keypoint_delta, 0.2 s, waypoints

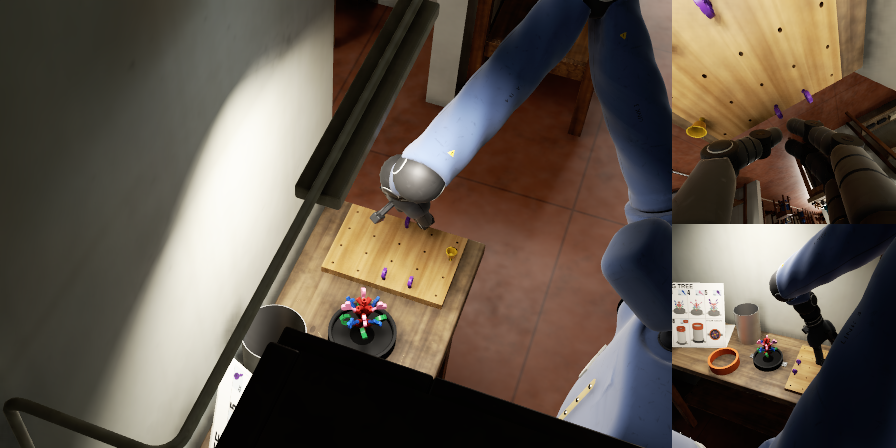R 174 1577 1332, 14 87 47, -62 -29 73, 3, tips 0 -14 176, 15 12 178, -15 12 178. Camera 1655, 1 78 63, 100 -2 0

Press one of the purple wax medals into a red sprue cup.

R503512505496498505502500499t500500500i500500500m500500500
